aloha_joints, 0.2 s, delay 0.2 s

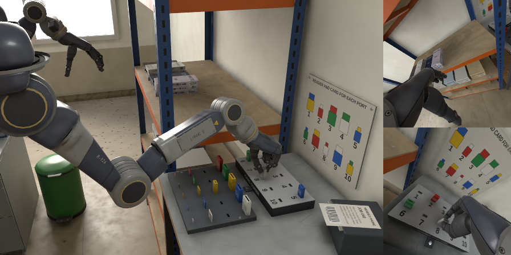R joints -7 39 7 68 -18 -70 21, 656 -212 51, 5 -1 -100, 94 -34 5, 0, tips 15 37 124, 16 55 125, 7 45 63, -10 42 56, -22 41 51. L joints -87 -60 135 130 76 -107 15, 327 355 259, 0 0 -100, -100 0 0, 96, tips 15 12 123, 21 -106 124, 4 -106 125, -13 -107 122, -28 -104 102. Torso joints 635. Base. Camera 66 -790 583, 46 77 -44, 85 -52 -2
[-1.513, -1.053, 2.361, 2.262, 1.330, -1.871, 0.266, 1.00, 0.015, 0.012, 0.123, 0.021, -0.106, 0.124, 0.004, -0.106, 0.125, -0.013, -0.107, 0.122, -0.028, -0.104, 0.102, -0.125, 0.683, 0.123, 1.192, -0.316, -1.216, 0.367, 0.00, 0.015, 0.037, 0.124, 0.016, 0.055, 0.125, 0.007, 0.045, 0.063, -0.010, 0.042, 0.056, -0.022, 0.041, 0.051, 0.635, 0.000, 0.000, 0.000]

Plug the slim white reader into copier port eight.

[-1.518, -1.055, 2.358, 2.259, 1.326, -1.870, 0.269, 1.00, 0.015, 0.012, 0.123, 0.021, -0.106, 0.124, 0.004, -0.106, 0.125, -0.013, -0.107, 0.122, -0.028, -0.104, 0.102, -0.124, 0.670, 0.122, 1.161, -0.318, -1.176, 0.380, 0.00, 0.019, 0.058, 0.115, 0.020, 0.034, 0.116, 0.007, 0.045, 0.064, -0.010, 0.042, 0.056, -0.021, 0.041, 0.052, 0.635, 0.000, 0.000, 0.000]
